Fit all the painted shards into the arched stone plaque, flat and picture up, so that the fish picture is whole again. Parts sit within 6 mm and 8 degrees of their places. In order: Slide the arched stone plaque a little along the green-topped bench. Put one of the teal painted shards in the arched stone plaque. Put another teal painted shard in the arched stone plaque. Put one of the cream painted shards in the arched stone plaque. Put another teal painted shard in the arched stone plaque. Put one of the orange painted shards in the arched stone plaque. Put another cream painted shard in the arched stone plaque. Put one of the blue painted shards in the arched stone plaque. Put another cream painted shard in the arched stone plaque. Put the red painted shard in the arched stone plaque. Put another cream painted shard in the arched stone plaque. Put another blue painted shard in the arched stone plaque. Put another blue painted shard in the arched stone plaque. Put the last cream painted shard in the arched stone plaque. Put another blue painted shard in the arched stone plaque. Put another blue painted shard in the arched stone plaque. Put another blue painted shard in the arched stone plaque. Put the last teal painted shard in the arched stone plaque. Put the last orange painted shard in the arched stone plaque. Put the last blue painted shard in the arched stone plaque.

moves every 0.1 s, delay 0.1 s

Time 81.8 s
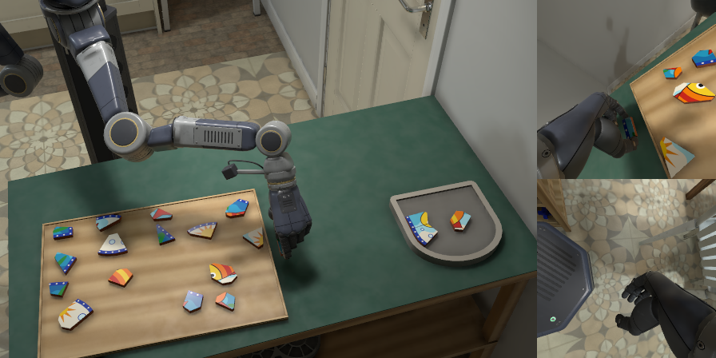C547 R273857598528582549460557428031t515523624i521570625m504570625r488570622l472573609e331762594 L505773460500600501473499596023t515480624i515427625m507455566r490458559l478460554e424727496

B462538501
B459542501
B456545501
B454548501
B452549501
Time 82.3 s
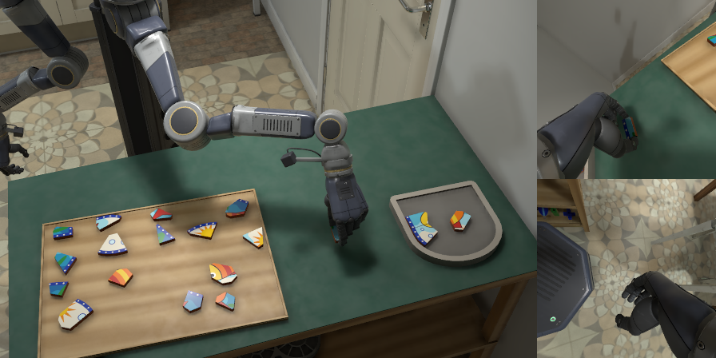C547 R303857606527583549460556428031t515523624i521570625m504570625r488570622l472573609e360762602 L536773469500600501472499596023t515480624i515427625m507455566r490458559l478460554e454727504

B451550501
B451551501
B451550502
B452549502
B454547501
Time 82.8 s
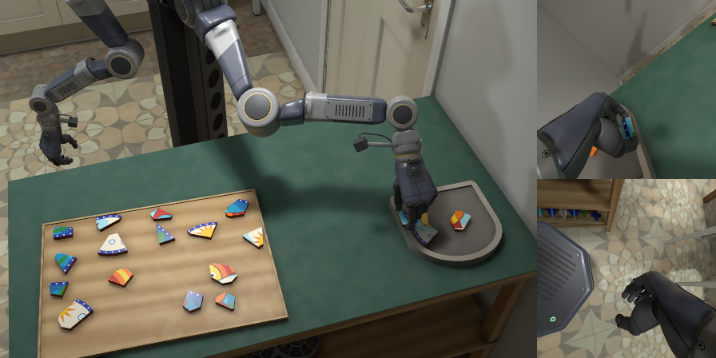C547 R340856615527583550460556428031t515523624i521570625m504570625r488570622l472573609e397762611 L574774480500600501472499596023t515480624i515427625m507455566r490458559l478460554e491727514

B456545501
B459542501
B463538501
B467534501
B471530501
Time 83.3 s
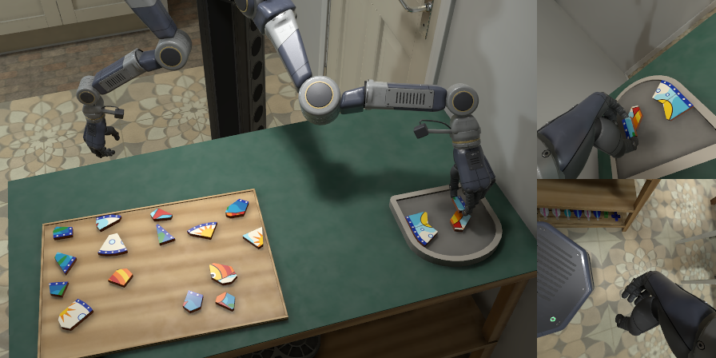C547 R372856623527583550460556427031t515523624i521570625m504570625r488570622l472573609e429762620 L606774489500600501471499596023t515480624i515427625m507455566r490458559l478460554e523727523

B476525500
B482519500
B487513500
B493507500
Lt499495499m500501501
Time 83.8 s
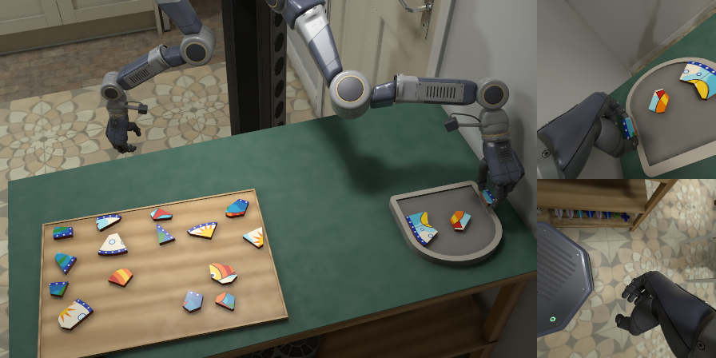C547 R386856628527583550460556427031t515523624i521570625m504570625r488570622l472573609e445762625 L621774493500600501471499596023t515480624i515427625m507455566r490458559l478460554e540727528

hold
hold
hold
hold
hold
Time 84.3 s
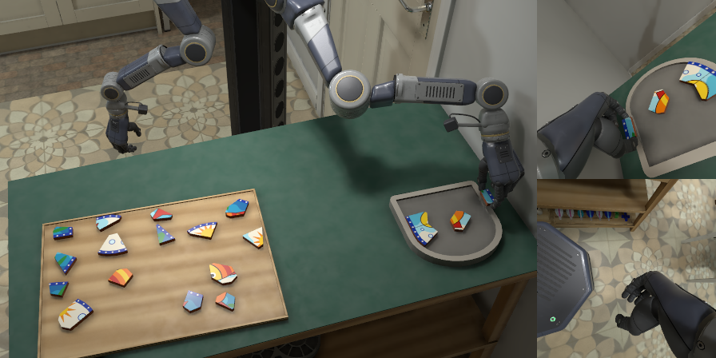C547 R386857627527583550461556427031t515523624i521570625m504570625r488570622l472573609e446762625 L620774493500600501471499596023t514480624i515427625m507456567r490458559l478460554e541727528

hold
hold
hold
hold
hold
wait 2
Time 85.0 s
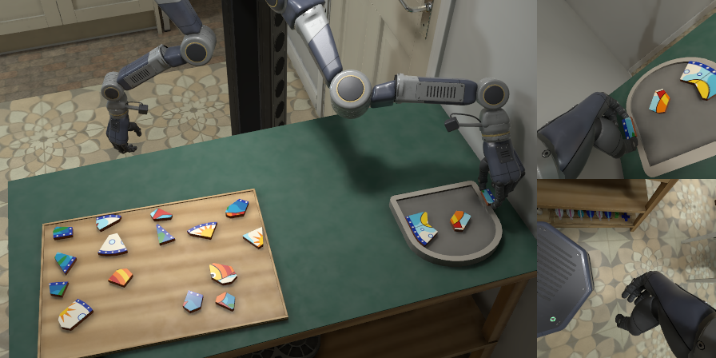C547 R386856627527583550461556427031t515523624i521570625m504570625r488570622l472573609e446762625 L621774493500600501471499596023t514480624i515427625m507456567r490458559l478460554e541727528

L497500501
L495500500
L493501499
L492502499499500500500
L492502500
L494502500
